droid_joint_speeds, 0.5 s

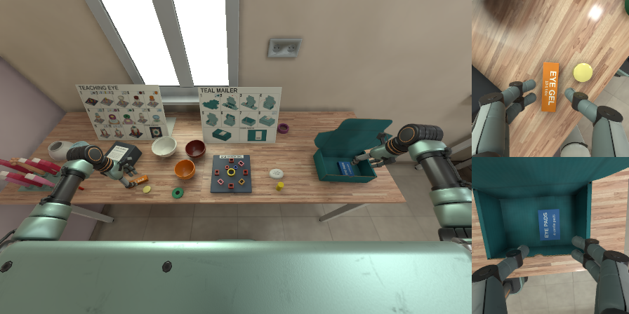R joints 8 55 82 54 -84 86, 476 -570 133, 16 -2 -99, -5 -100 2, 66, tips 0 -42 145, 12 41 147, -12 41 147. L joints 1 47 83 55 -82 23, 438 489 51, 9 -13 -99, -88 -47 -1, 44, tips 0 31 145, 12 -30 146, -12 -29 147. Torso joints 740. Base. Head 0 57. Camera 122 0 738, 54 0 -84, 0 -100 0

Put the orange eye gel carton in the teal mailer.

[0.00, 0.00, 0.00, 0.00, 0.00, 0.00, 0.47, 0.000, 0.000, 0.000, 0.000, 0.000, 0.000, 0.000, 0.000, 0.000, 0.03, -0.11, -0.14, -0.10, 0.07, -0.10, 0.65, 0.000, 0.000, 0.000, 0.000, 0.000, 0.000, 0.000, 0.000, 0.000, 0.000, 0.000, 0.000, 0.000, 0.00, 0.00]
